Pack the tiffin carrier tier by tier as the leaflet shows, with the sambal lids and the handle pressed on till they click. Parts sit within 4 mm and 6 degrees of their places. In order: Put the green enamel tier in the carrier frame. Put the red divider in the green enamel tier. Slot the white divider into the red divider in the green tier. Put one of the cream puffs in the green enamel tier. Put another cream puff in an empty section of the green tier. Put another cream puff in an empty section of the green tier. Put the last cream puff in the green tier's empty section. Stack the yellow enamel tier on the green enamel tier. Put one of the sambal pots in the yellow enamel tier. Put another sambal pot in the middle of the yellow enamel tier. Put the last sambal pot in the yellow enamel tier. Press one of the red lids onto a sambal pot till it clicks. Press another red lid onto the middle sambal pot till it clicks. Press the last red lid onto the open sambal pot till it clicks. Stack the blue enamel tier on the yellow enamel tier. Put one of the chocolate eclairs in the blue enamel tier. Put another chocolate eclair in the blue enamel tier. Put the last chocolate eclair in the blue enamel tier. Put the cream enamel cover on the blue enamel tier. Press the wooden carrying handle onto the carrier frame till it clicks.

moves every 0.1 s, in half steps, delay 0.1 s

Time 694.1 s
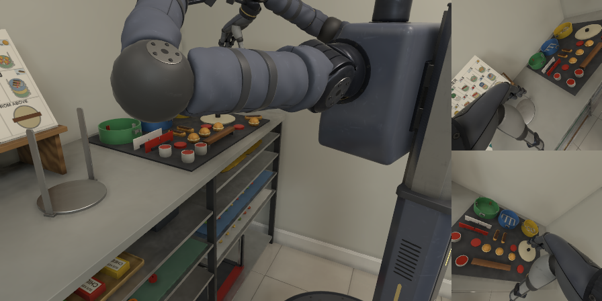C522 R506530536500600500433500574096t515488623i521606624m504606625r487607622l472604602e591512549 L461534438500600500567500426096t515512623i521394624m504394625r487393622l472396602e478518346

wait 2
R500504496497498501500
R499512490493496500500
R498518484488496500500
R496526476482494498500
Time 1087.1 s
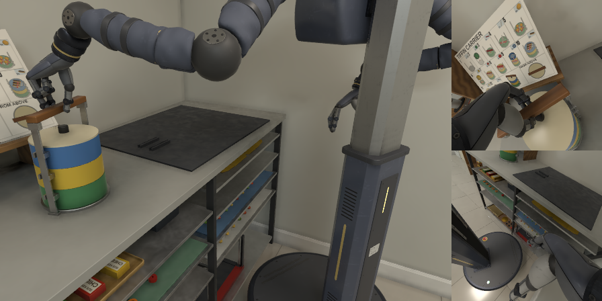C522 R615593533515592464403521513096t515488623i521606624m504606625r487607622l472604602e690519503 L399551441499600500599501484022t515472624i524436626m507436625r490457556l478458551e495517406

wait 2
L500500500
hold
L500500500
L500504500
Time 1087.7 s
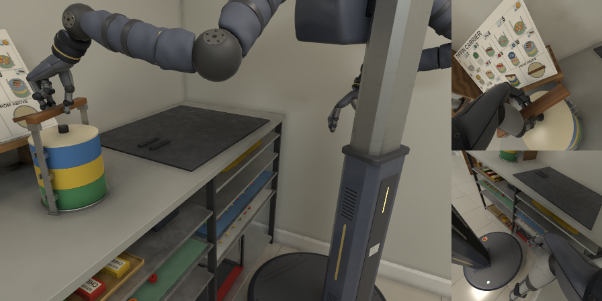C522 R615593533515592464403521513096t515488623i521606624m504606625r487607622l472604602e690519503 L399552441499600500599501484022t515472624i524436626m507436625r490457556l478458551e496517406

L500510500
L500512500
L500510500
L500508500
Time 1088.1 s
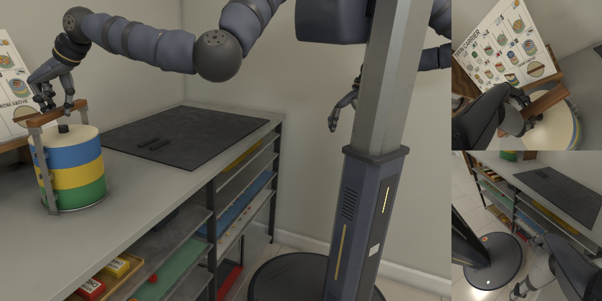C522 R615593533515592464403521513096t515488623i521606624m504606625r487607622l472604602e690519503 L399554441500600500599500484022t515472624i524436626m507436626r490457556l478458551e496518406

L500508500
L500512500
L500514500
L501514498
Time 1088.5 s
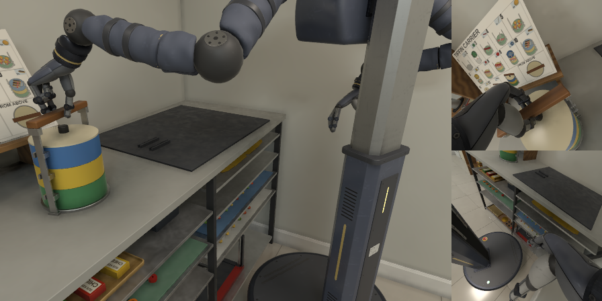C522 R615594533515592464403521513096t515488623i521606624m504606625r487607622l472604602e690519503 L399555441499600500599501484021t515473624i524436626m507436625r490457556l478458551e496518407

hold
hold
L500506500
L500500500
L500496500
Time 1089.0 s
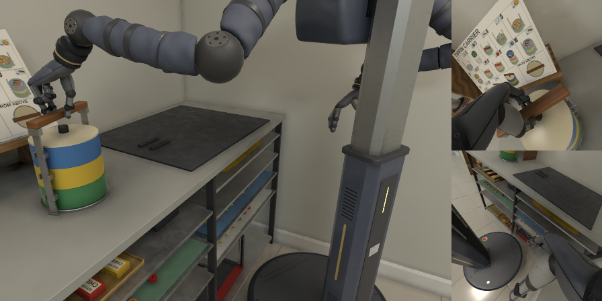C522 R615594533515592464403521513096t515488623i521606624m504606625r487607622l472604602e690519503 L399555441499600500599501484022t515473624i524436626m507436625r490457556l478458551e496518406

L500492500
L500492500
L500492500
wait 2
L500496500
L500500500t502483496i499508498m499508497
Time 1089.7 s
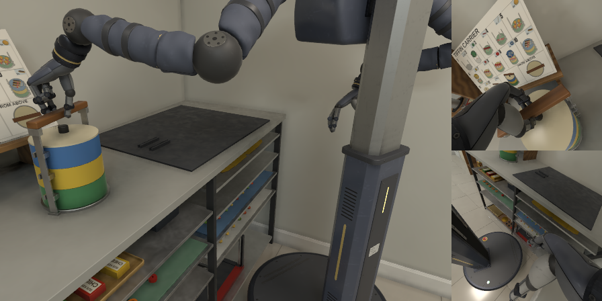C522 R614593533515592464403521513096t515488623i521606624m504606625r487607622l472604602e690519503 L398554441500600500599500484022t515473624i524437626m507436625r490457556l478458551e496518406

Lt501494499i500503499m500503499
Lt500501500i500499500m500499500
Lt500502500i500498500m500498500
Lt500503500i500496500m500497500
Lt500503500i500495500m500496500
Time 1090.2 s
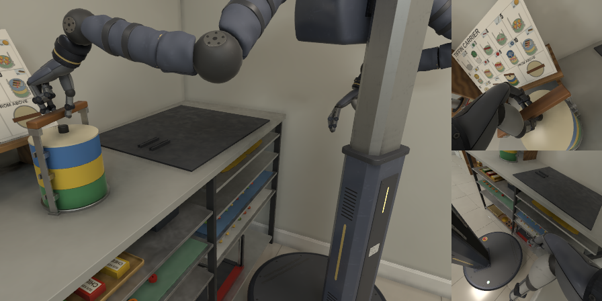C522 R615593533515592464403521513096t515488623i521606624m504606625r487607622l472604602e690519503 L398554441499600500599501484027t515476624i524434626m507434626r490457556l478458551e496518406

Lt500507500i500491500m500491500r500500503l500502504
Lt500504500i499493500m500493500r500501504l500501503
Lr500502507l501502506
Li500499500l501500503
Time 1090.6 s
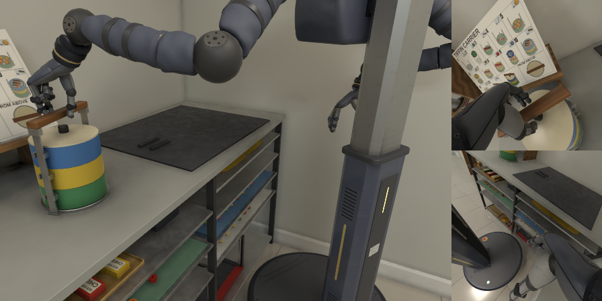C522 R615594533515592464403521513096t515488623i521606624m504606625r487607622l472604602e690519503 L398554441499600500599501484041t515481624i524425626m507426626r490459561l478460555e496518406

L502498501r500499503l500500503
L502482501r500500502l500500502
L503462499
L515438503
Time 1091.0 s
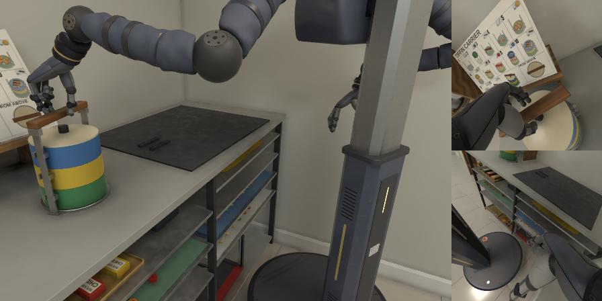C522 R615593533515592464403521513096t515488623i521606624m504606625r487607622l472604602e690519503 L399551441499600500599501484041t515481624i524425626m507426626r490459565l478460558e496517406

L533426507r500501501l501500501e506482483
L565438514
L592462519
L610482521l500501501
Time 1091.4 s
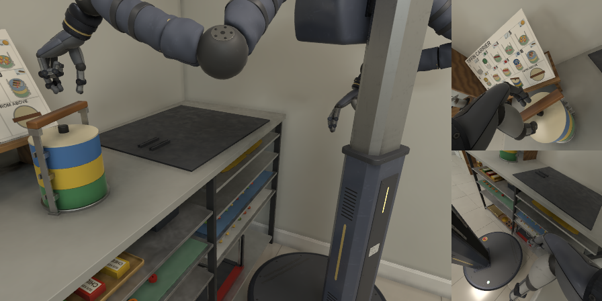C522 R615594533515592464403521513096t515488623i521606624m504606625r487607622l472604602e690519503 L411538444499600500599501484041t515481624i524425626m507426626r490460566l479460559e502517402

L612492522
L601498520
L586500518e559508490
L562500514
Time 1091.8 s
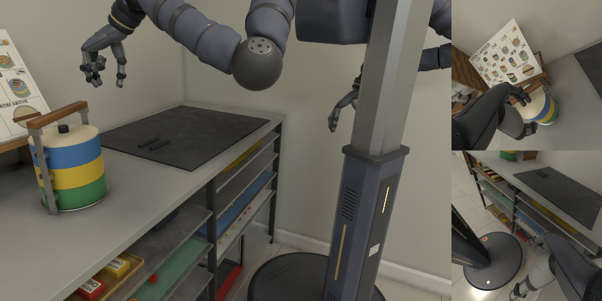C522 R615594533515592464403521513096t515488623i521606624m504606625r487607622l472604602e690519503 L433537448499600500599501484041t515481624i524425626m507426626r490460566l479461560e517521400

L540500509
L518500505
hold
L500502500
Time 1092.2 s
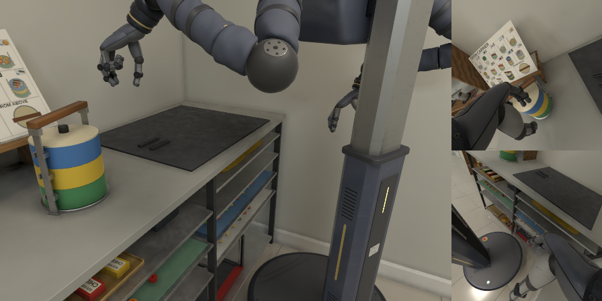C522 R615594533515592464403521513096t515488623i521606624m504606625r487607622l472604602e690519503 L438537449499600500599501484041t515481624i524425626m507426626r490460566l479461560e520521399

hold
hold
hold
hold
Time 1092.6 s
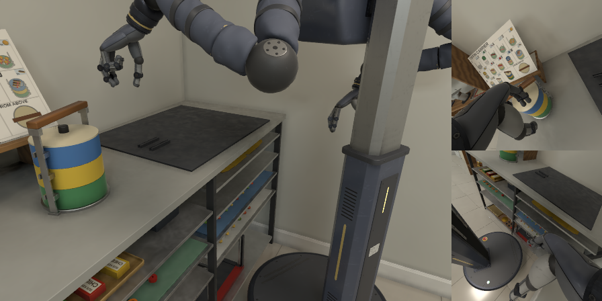C522 R615594533515592464403521513096t515488623i521606624m504606625r487607622l472604602e690519503 L438537449499600500599501484041t515481624i524425626m507426626r490460566l479461560e520521399

hold
hold
hold
hold
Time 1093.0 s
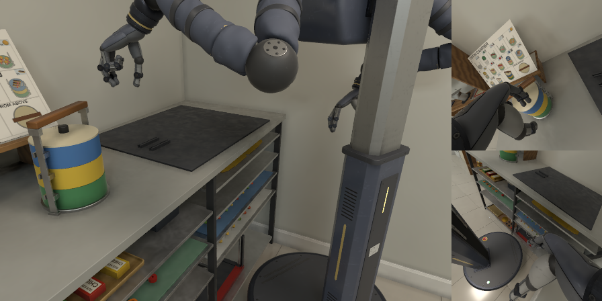C522 R615594533515592464403521513096t515488623i521606624m504606625r487607622l472604602e690519503 L438537449499600500599501484041t515481624i524425626m507426626r490460566l479461560e520521399

done
